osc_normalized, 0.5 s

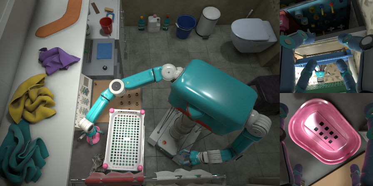R 568 -505 50, 5 -1 -100, -77 -63 -3, 126, tips 0 -73 123, 73 0 123, 0 73 123, -73 0 123. L 354 79 119, 37 -53 -76, 46 82 -34, 50, tips 0 32 123, 32 0 123, 0 -32 123, -32 0 123. Base. Camera 601 -95 1316, -35 -24 -91, -59 81 1

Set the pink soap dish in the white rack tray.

[0.004, -0.002, -0.141, 0.000, 0.000, 0.000, -1.00, 0.000, 0.000, 0.000, 0.000, 0.000, 0.000, 0.000, 0.000, 0.000, 0.000, 0.000, 0.000, 0.000, 0.000, 0.000, 0.000, 0.000, 0.000, 0.20, 0.000, 0.000, 0.000, 0.000, 0.000, 0.000, 0.000, 0.000, 0.000, 0.000, 0.000, 0.000, 0.000, 0.000, 0.000]
